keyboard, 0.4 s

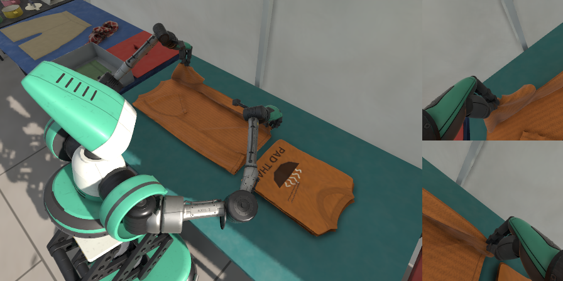R 204 827 763, 12 98 12, 67 -17 72, 0, tips 15 40 124, 22 51 126, 5 50 126, -12 47 122, -27 49 109. L -155 733 1093, -1 100 0, -67 -1 -75, 0, tips 13 -44 124, 22 -48 125, 5 -52 126, -13 -47 122, -28 -49 109. Base. Camera 902, -4 77 63, 100 5 0

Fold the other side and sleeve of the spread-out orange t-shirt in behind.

R> d23 s18 e2 L> d39 f1 s2 e3 B -15 -6 2.9
